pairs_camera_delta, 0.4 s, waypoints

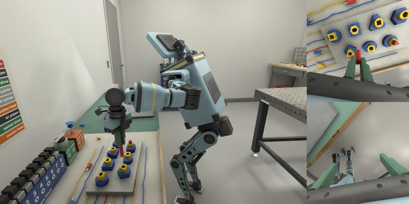R 185 -352 1584, 4 94 33, 49 -30 82, 110. L -134 169 685, 4 94 34, 52 -31 80, 12. Base. Camera 528, -4 -94 -33

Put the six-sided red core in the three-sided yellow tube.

R: position x=+0 y=+0 z=+0 | L: position x=+9 y=+11 z=-32 rotation rx=-0.6 ry=+0.6 rz=+0.4 grip=-12
